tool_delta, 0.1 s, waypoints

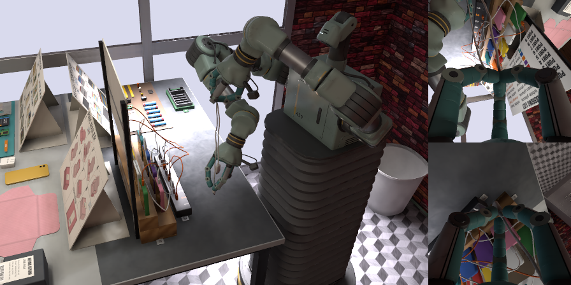R 28 952 1073, -39 86 -34, -66 -51 -55, 9, tips 0 -12 147, 12 7 147, -10 6 147. L 19 610 1041, -44 88 16, -41 -4 -91, 0, tips 0 7 134, 7 -4 133, -7 -4 133. Base. Camera 1116, 2 59 81, 100 -3 0

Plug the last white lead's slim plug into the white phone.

R501499500501500500491t500505500i496497500m505497500 L500500500500501500500t500491493i489507491m512507490 B500500500
